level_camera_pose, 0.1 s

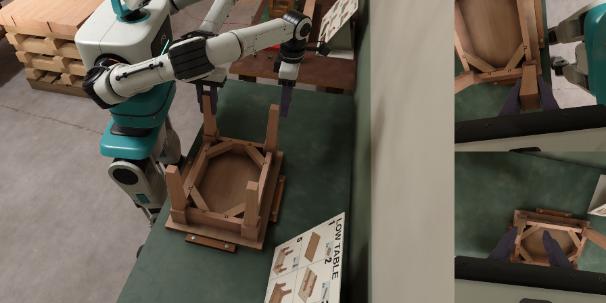R 160 673 814, 0 100 0, -26 -1 -97, 59. L -87 772 922, 1 100 0, -96 0 27, 32. Base. Camera 1765, -2 73 68, 100 3 0
R540668454500600500474499403059 L478693480501600500404500527032 B500500500

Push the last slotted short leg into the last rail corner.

L478696480501600500404500527001
